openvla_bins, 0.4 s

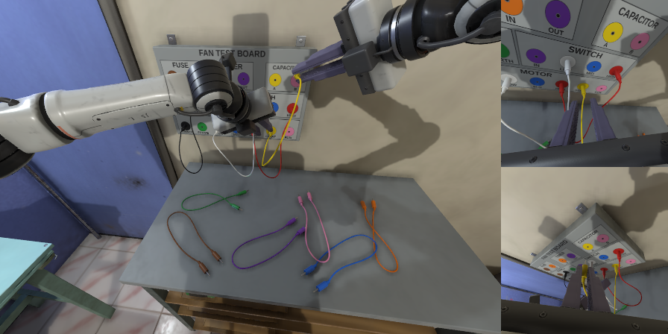R 109 -200 388, -49 -16 86, 60 65 46, 11. L 37 -108 522, 38 5 92, 90 -25 -36, 25. Base. Head 0 40. Camera 503, 0 -77 -64

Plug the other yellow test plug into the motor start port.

106 117 174 125 144 109 0 100 124 80 122 159 92 0 128 128 128 128 128
